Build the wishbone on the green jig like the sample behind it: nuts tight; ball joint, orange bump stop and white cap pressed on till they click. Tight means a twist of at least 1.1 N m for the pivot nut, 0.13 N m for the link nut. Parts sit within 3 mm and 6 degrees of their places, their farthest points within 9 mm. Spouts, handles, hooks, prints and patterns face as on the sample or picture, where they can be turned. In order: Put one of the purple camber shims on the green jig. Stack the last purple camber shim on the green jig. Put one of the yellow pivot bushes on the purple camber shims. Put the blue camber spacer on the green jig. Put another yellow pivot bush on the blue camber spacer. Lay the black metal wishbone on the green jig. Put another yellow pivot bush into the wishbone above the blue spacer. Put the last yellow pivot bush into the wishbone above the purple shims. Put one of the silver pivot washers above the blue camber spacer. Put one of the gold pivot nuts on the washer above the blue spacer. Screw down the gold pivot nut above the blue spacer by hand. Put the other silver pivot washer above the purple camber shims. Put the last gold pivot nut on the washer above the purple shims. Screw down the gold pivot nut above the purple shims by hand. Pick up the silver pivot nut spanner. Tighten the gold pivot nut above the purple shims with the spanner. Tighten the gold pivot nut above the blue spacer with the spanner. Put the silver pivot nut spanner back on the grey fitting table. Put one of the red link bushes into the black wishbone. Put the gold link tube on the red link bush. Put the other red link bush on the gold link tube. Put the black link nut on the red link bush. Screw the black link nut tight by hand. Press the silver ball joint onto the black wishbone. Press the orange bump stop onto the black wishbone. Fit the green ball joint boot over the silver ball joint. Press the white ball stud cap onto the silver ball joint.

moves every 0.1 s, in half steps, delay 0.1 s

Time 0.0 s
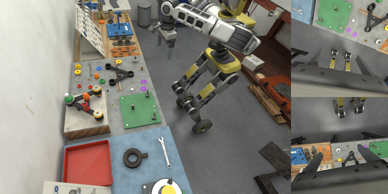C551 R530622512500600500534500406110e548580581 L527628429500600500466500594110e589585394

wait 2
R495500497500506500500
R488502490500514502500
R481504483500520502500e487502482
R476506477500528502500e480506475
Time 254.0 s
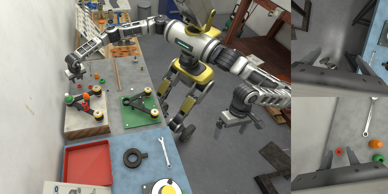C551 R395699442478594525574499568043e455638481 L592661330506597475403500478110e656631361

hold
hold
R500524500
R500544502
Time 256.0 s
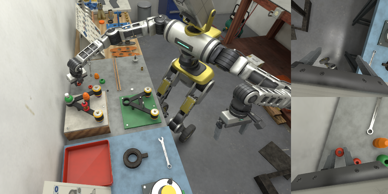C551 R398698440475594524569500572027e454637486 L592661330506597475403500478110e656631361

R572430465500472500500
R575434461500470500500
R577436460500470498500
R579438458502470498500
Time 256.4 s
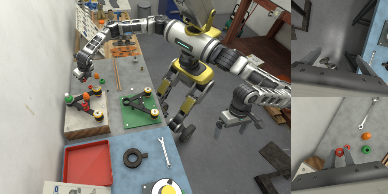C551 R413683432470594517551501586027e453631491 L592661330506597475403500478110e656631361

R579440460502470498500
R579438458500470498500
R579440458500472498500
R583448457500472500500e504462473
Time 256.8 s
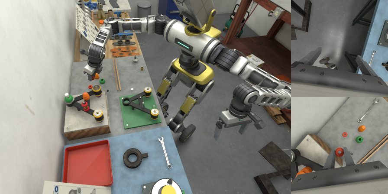C551 R431669423467594510531500595027e453626488 L592661330506597475403500478110e656631361

R585458457500470500500e504448475
R589480457500470500500e507456467
R594504454500470498500e508480460
R596514451500470498500
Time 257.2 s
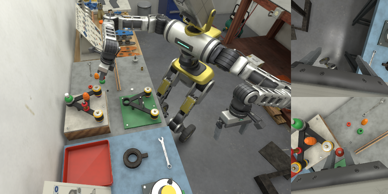C551 R450662413465594503508500600027e454618481 L593661330506597475403500478110e656631361

R596514451500470498500
R596514451500470500500
R596514451500472500500
R596514451500472500500
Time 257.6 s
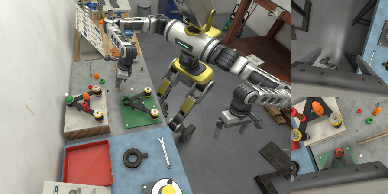C551 R471666403466594495486500599027e458619467 L592661330506597475403500478110e655631361

R596516451500470498500
R594520452500470498500
R588524455500472500500
R572530465500476500500
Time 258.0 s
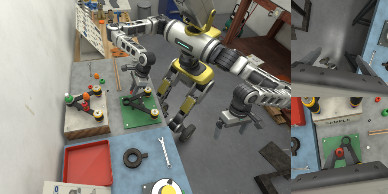C551 R492669392468594488464500593027e465621453 L592661330506597475403500478110e655631361

R549534477500482500500
R525522488498490500500
R508508497
hold
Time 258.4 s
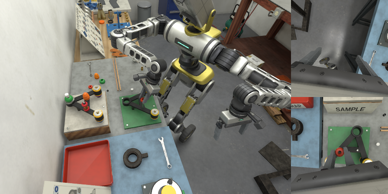C551 R501675387469594484454500589027e468623449 L592661330506597475402500478110e655631361

hold
hold
hold
R500508500
R500518500
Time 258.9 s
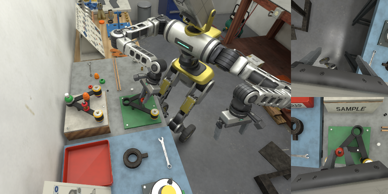C551 R501676388469594484454500589027e468624449 L593661330506597475403500478110e656631361

R500522500
R500524500500500498500
R500534500
R500546500
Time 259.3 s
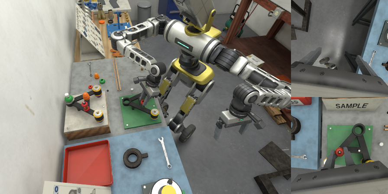C551 R501682388470594484454500589027e468627449 L593661330506597475403500478110e656631361

R500548500
R500546500
R500536500
R500524500
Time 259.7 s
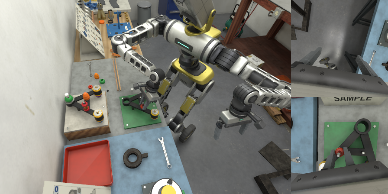C551 R501691388470594484454500589027e468632449 L592661330506597475403500478110e656631361

R500512500
hold
hold
R500500500502500500512
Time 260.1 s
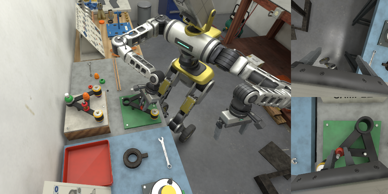C551 R501693388470594484454500589027e469633449 L593661330506597475403500478110e656631361

hold
R500500500
hold
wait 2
R500478500
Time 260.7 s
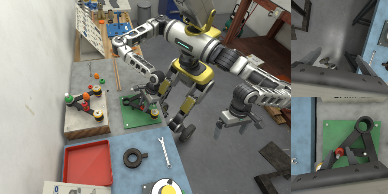C551 R501693388470594485454500589039e469633449 L593661330506597475403500478110e656631361

R500460500e496470501
R500470500e500476498
R500490500
hold
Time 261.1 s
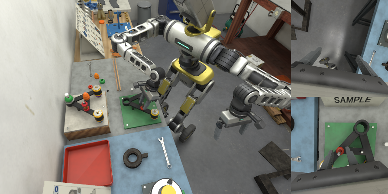C551 R501687388470594485454500589039e468629448 L592660330506597475403500478110e656631361

hold
B498500500
B490500500
B476500499
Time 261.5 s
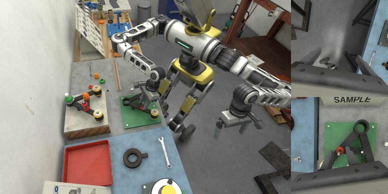C551 R502688388470594485454500589039e470629450 L593661331506597475403500478110e657631362

B461500499
B451500499
B449500499
B454500499
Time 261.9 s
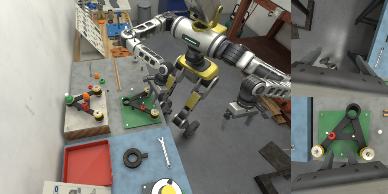C551 R516687402470594485454500589039e484629463 L608661345506597475402500478110e671631375

B465500499
B480500499
hold
hold
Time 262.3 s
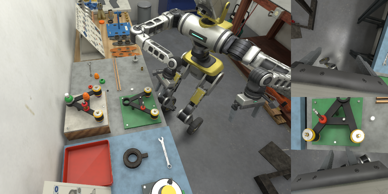C551 R524687410470594485454500589039e492629470 L615660352505597475402500478110e678631382

hold
hold
hold
hold
R492488529501496496494
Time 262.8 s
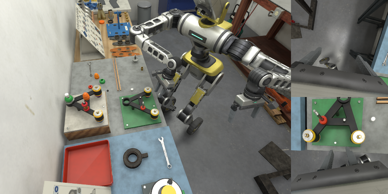C551 R523687409470594485454500589039e491629470 L614661351506597475402500478110e678631381

R481478559503494493500
R472486581505492491500
R471502593506490489500
R470512599506490489500
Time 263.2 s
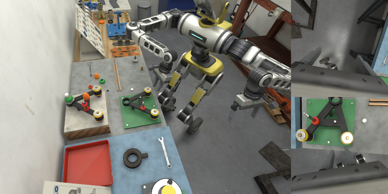C551 R519685423476596486450500587033e482628486 L614661351505597475402500478110e678631381

R468514600508492489500
R470514599508492489500
R470514599507490491500
R468514600509490491500e493498616
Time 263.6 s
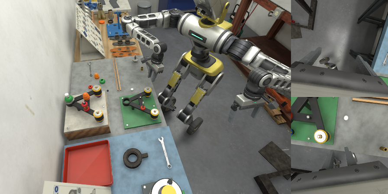C551 R512687445485598489444500583033e476630511 L614661351505597475402500478110e678631381

R468514598509490491500e503496619
R468514598509490491500e514494621
R468516600509490491500
R470520597509492491500
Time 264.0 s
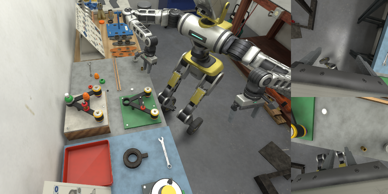C551 R505691466493600494438500578033e479629538 L614661351505597475402500478110e678631381

R471524591509492491500
R476530572507492493500
R483534551505494495500
R492522527
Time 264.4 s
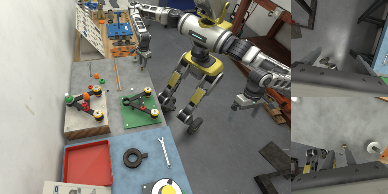C551 R500696484499600499433500574033e487629555 L614661351505597475402500478110e678631381

R497506508
hold
hold
hold
R500500498
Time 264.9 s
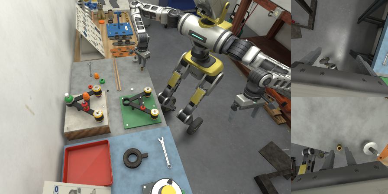C551 R499698487500600500432500574033e488629556 L614661351506597475402500478110e678631381

R497500496
hold
hold
hold
R502522502
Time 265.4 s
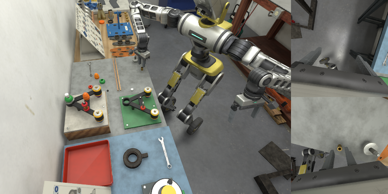C551 R499698486500600500432500574033e487629556 L614661351506597475402500478110e678631381

R505544503
R505544503
R502532500
R502516500
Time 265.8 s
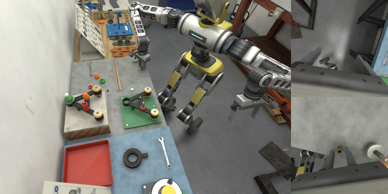C551 R500706487500600500432500574033e487631554 L614661351506597475402500478110e678631381

R500504500
hold
R500500500500500498468
hold
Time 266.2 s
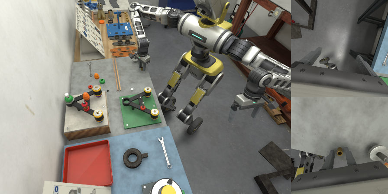C551 R500707486500600500432500574027e487632554 L614661351506597475402500478110e678631381

hold
hold
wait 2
R498482500
R499464494
